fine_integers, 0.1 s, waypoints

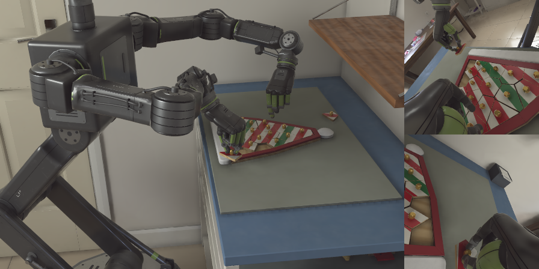R 414 22 71, 0 -1 -100, 99 -10 0, 1, tips 15 34 124, 16 56 126, 7 44 67, -10 40 59, -21 40 54. L 488 296 73, 0 -1 -100, 19 98 -1, 12, tips 15 -28 125, 15 -66 126, 6 -44 73, -10 -40 66, -21 -39 60. Base. Camera 713 -1231 757, -26 86 -44, 96 27 -4
41363,2247,7095,23287,21034,-131,71,1504,3430,12389,1597,5626,12560,671,4377,6706,-954,3992,5914,-2099,4007,5401,48802,29612,7265,-2943,-31277,120,1247,1504,-2758,12453,1527,-6624,12578,623,-4385,7314,-989,-4028,6564,-2144,-3923,5966,0,0,0

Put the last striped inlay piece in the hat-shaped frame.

44110,7662,7091,17451,26098,29,9,1682,4763,11958,1893,4303,12050,674,4484,6266,-1050,4109,5633,-2120,4122,5108,56283,35274,7219,6779,-30691,49,1339,1498,-2715,12458,1471,-6666,12572,624,-4400,7410,-997,-4023,6470,-2108,-3905,5976,-1,2,1
